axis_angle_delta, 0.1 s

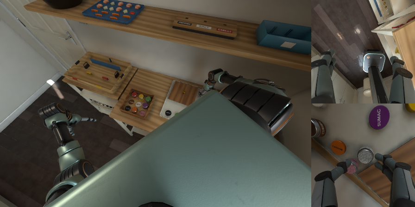R 277 -684 939, -2 -13 -99, 12 98 -13, 55, tips 0 -37 145, 12 35 147, -12 35 147. L 544 237 1009, 0 0 -100, 0 -100 0, 126, tips 0 75 145, 12 -74 147, -12 -74 147. Base. Camera 106 -40 1688, 39 -28 -88, -58 -82 0

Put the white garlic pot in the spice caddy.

right position: 0.2 0.1 -2.3; rotation: 0.92 -0.38 -0.08 0.4; gripper: 6.1; thumb: 0.0 -0.3 0.0; index: 0.0 0.4 0.0; middle: 0.0 0.3 0.0
base: 0.0 0.0 0.0
